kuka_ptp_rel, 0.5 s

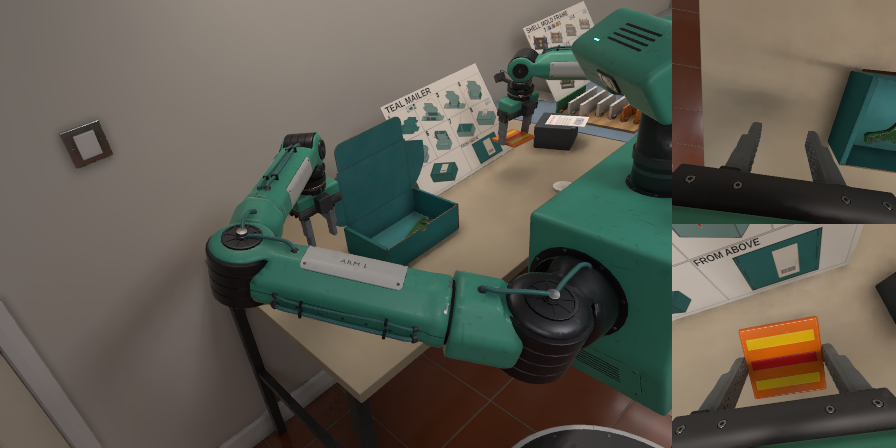R joints 110 67 -109 90 94 -83 28, 621 -497 904, 14 -2 -99, -11 -99 1, 84. L joints 106 37 -100 91 103 -90 52, 634 196 931, -1 0 -100, 0 -100 0, 50. Torso joints 493. Base. Camera -179 680 1543, 71 -46 -53, -62 -77 -17

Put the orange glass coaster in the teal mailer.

R: PTP_REL {A1 -0.54, A2 -8.97, A3 0.35, A4 6.81, A5 0.31, A6 1.30, A7 13.87}
R: GRIP(69.9)
L: PTP_REL {A1 0.14, A2 0.03, A3 0.07, A4 -0.01, A5 0.11, A6 -0.15, A7 -0.02}
SET_torso({t1 -1.8})
